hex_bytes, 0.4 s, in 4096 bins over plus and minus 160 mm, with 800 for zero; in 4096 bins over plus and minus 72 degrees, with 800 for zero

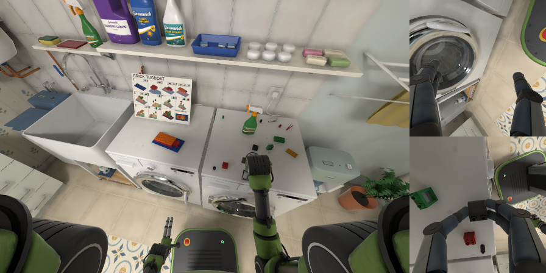R 215 697 308, 0 100 -1, -29 -1 -96, 25, tips 0 -22 144, 12 20 146, -12 21 146. L -220 1083 96, 0 69 72, 0 72 -69, 126, tips 0 75 145, 12 -74 147, -12 -74 147. Base. Head 0 52. Camera 1595, 0 78 62, 100 0 0

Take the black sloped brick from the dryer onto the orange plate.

7FF8047E7800800800EB4800800800800800800800800800800800800800800800000800800800800800800800800800800800800800800
